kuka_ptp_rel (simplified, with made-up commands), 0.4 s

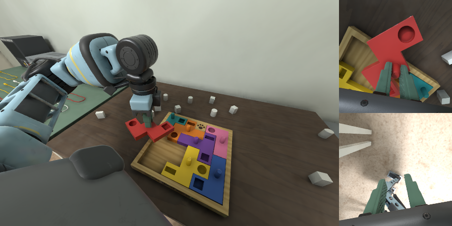R joints 122 135 -62 137 112 -104 -123, 169 -505 111, 1 1 -100, -79 -62 -1, 33. L joints 132 66 -75 131 107 -105 15, 386 284 101, 0 1 -100, 80 60 0, 15. Torso joints 263. Base. Head 40 40. Camera 221 55 372, 58 49 -65, 64 -77 0

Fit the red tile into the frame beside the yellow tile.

R: PTP_REL {A1 0.00, A2 0.00, A3 0.17, A4 -0.01, A5 0.12, A6 -0.08, A7 0.03}
L: PTP_REL {A1 0.16, A2 -11.99, A3 -2.16, A4 4.04, A5 -0.21, A6 4.41, A7 37.30}
L: GRIP(0.0)
